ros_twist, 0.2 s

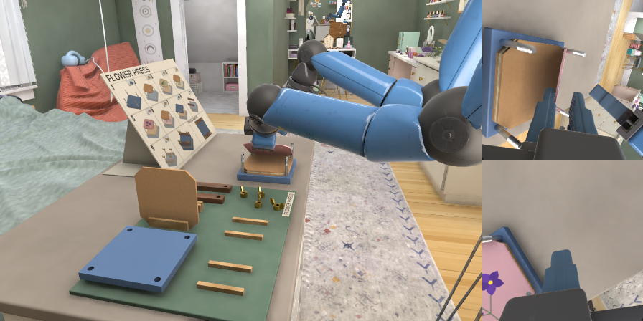R 530 -387 83, 34 -12 -93, -35 -94 0, 0. L 552 -226 97, 17 -79 -58, 1 -59 81, 19. Base. Camera 393 585 362, 24 -90 -36, -97 -25 -2

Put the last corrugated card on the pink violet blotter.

right_twist: {linear: {x: 0.000, y: 0.000, z: 0.000}, angular: {x: 0.00, y: 0.00, z: 0.00}}
right_gripper: {position: 0.000}
left_twist: {linear: {x: -0.002, y: 0.003, z: -0.012}, angular: {x: 0.00, y: 0.00, z: 0.00}}
left_gripper: {position: 0.019}
cmd_vel: {linear: {x: 0.000, y: 0.000}, angular: {z: 0.00}}
